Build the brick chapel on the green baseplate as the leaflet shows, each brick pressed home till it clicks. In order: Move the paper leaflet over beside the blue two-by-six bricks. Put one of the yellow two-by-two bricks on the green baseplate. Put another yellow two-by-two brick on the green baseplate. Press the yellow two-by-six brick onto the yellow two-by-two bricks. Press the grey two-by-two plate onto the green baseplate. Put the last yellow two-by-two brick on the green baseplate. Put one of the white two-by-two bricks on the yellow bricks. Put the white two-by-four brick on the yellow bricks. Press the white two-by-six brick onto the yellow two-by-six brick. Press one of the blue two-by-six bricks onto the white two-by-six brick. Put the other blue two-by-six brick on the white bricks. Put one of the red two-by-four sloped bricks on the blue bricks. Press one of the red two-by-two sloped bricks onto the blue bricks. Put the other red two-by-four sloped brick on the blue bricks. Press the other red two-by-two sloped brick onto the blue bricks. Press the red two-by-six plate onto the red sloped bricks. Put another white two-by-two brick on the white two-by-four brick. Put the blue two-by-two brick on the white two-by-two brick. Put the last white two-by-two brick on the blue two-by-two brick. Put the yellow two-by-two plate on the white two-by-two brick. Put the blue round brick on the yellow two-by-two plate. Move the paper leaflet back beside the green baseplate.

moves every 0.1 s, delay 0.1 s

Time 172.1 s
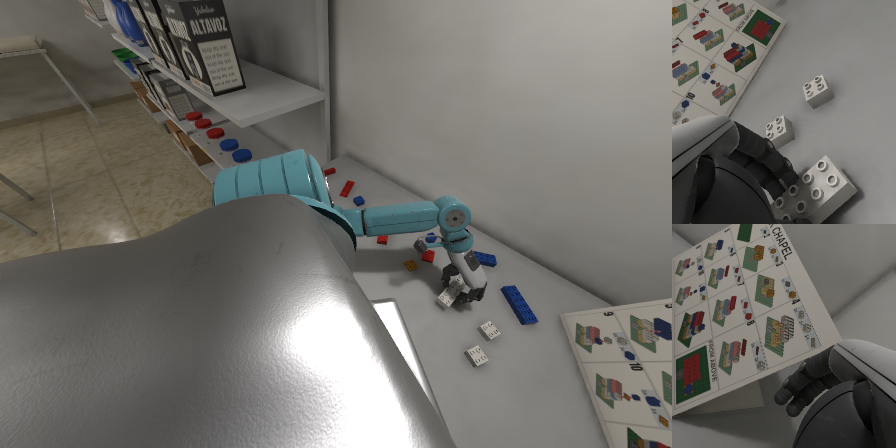C549 R612585182500600500587500549050t515514624i521580625m504579625e549540110 L575633318500600501434500576025t515474624i524433625m506433625e492596340 E578549

L475465514500493500500e476491513
L464473521499490500500t503469488i498517495m500515494e462491511
L457484524499488500500e451490507
L453493526500486501500t503470489i498516495m500514495e445491500
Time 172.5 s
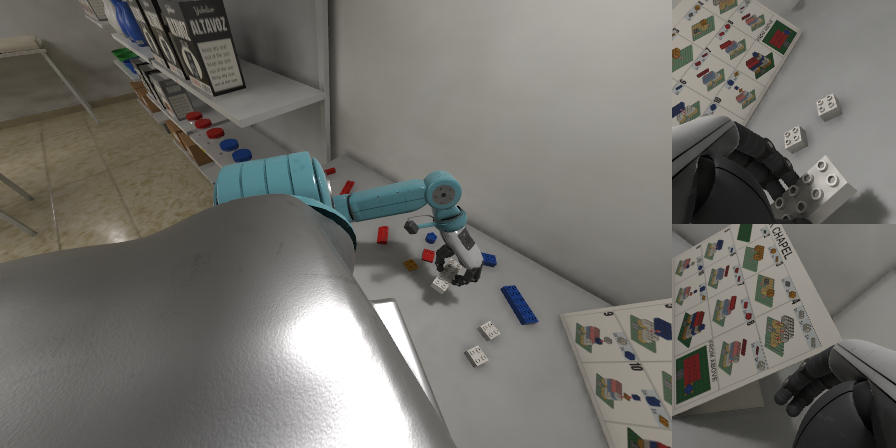C549 R612585182500600500587500549050t515514624i521580625m504579625e549540110 L566621323501600500428500569025t515474624i524433625m506433625e483593344 E578549

L453498527500486501500t503471489e445493491
L453500527500486501500t503472490i498515495m499513495e448495483
L452501527500486501500t503473491e451496477
L452501528500486501500i498514496e454496474
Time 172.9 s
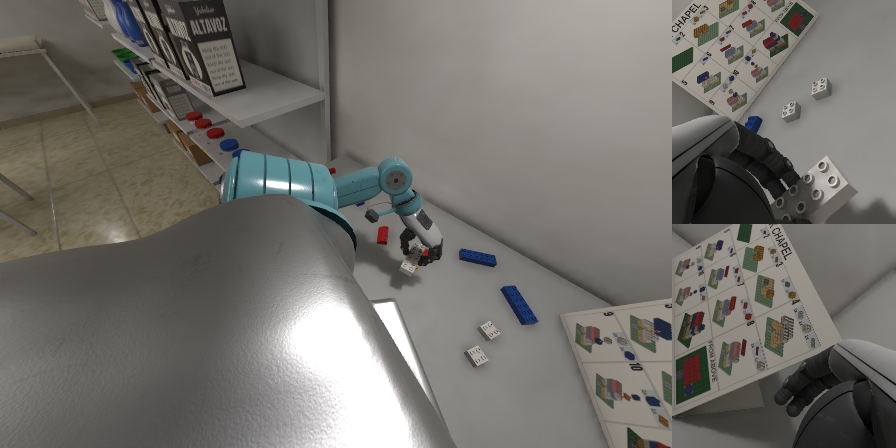C549 R612585182500600500587500549050t515514624i521580625m504579625e549540110 L547619334501600500415500553025t515474624i524433625m507433625e460590341 E578549

L452501528500486500500t502474491e459496471
L452501528500486500500m500512495e464496469
L451501527500486501500
L451502528500486501500
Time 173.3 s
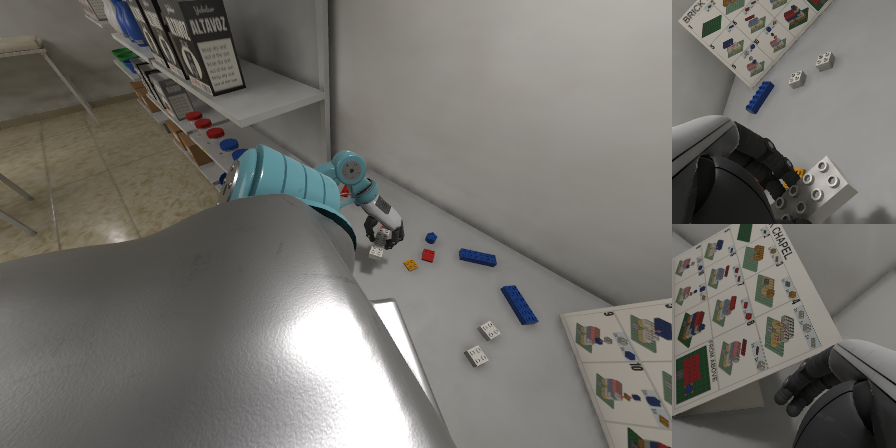C549 R612585182500600500587500549050t515514624i521580625m504579625e549540110 L526618346501600500406501535026t515474624i524433625m506433625e442588328 E578549

L452502528500486501500t503473491m499513495
L452501527500486501500
L452501527500486501500
L452501527500486501500
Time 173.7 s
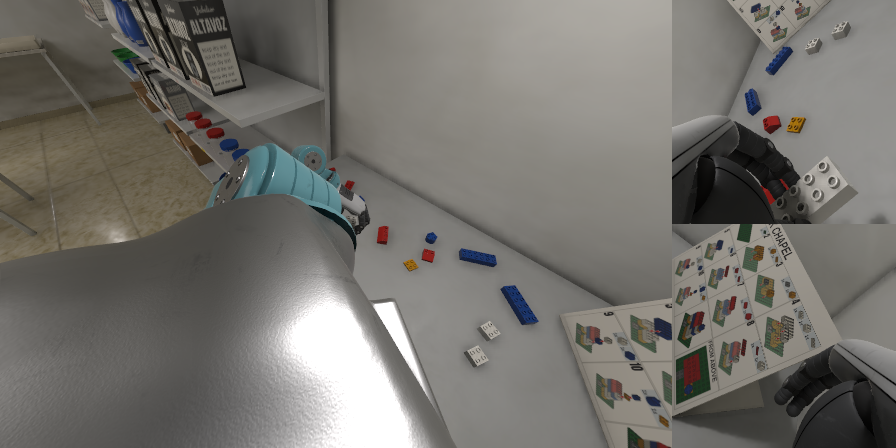C549 R612585182500600500587500549050t515514624i521580625m504579625e549540110 L506619358501600500401501515025t514474624i524433625m507433625e432585317 E578549

L453501527500486500500
L453501527500486500500
L453500527500486501500
L452501527500487501500t503474491m499512495
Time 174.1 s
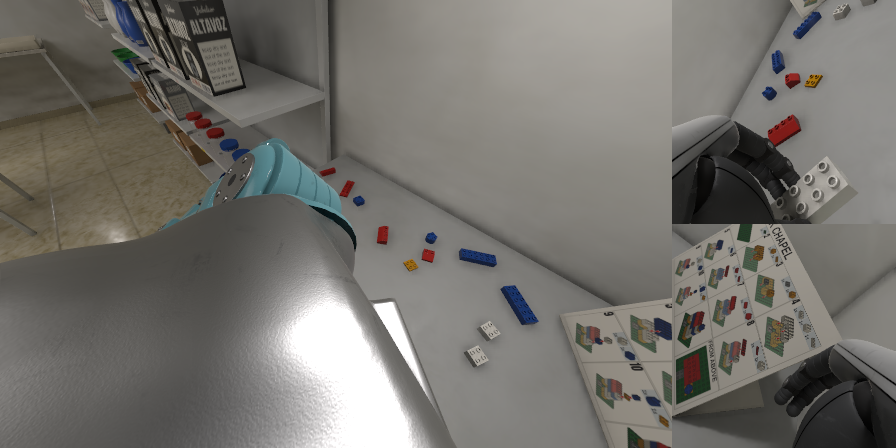C549 R612585182500600500587500549050t515514624i521580625m504579625e549540110 L485619369501600500400501494026t514474624i524433625m506433625e427582310 E578549

L453504527500487501500
L458508525501487501500
L466511520501490500500t503473491m500513495
L477513513500493500500t504472490i498515495
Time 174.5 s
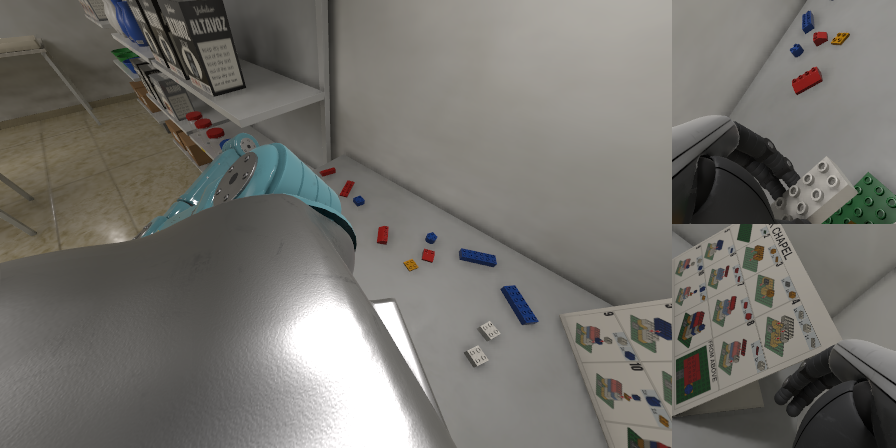C549 R612585182500600500587500549050t515514624i521580625m504579625e549540110 L465620380500600500403500475026t514474624i524433625m506433625e425580309 E578549

L489513507
L496509503
L499504501
hold
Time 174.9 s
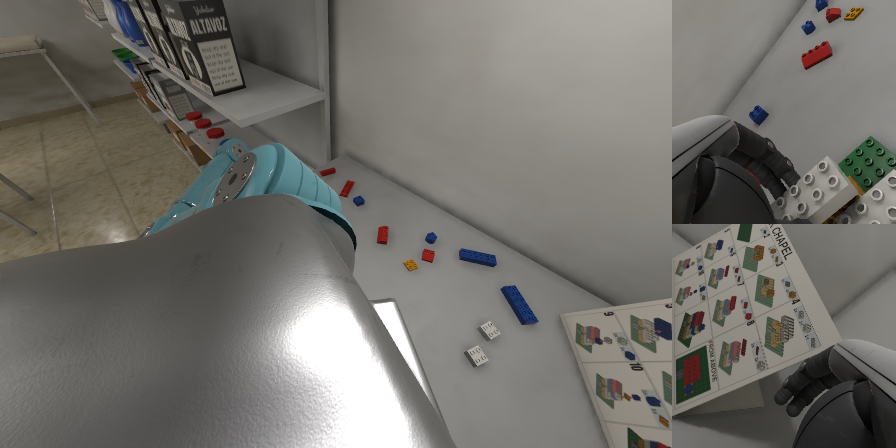C549 R612585182500600500587500549050t515514624i521580625m504579625e549540109 L459625384501600500405501469025t515474624i524434625m507433625e426580310 E578549

hold
hold
L502502499501498501500
L504504499502496501500
L504507499
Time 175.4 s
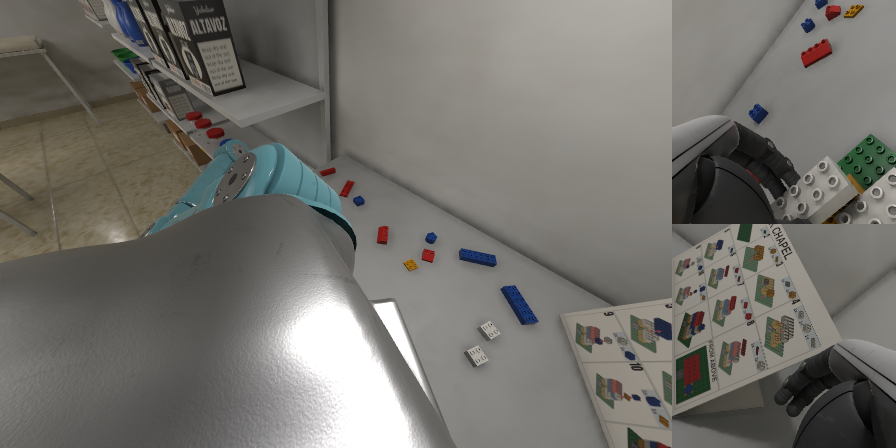C549 R612585182500600500587500549050t515514624i521580625m504579625e549540110 L459626384500600500405500468025t515474624i525434625m507433625e426581309 E578549

L502510500
L499511500
L498509500
L499506499
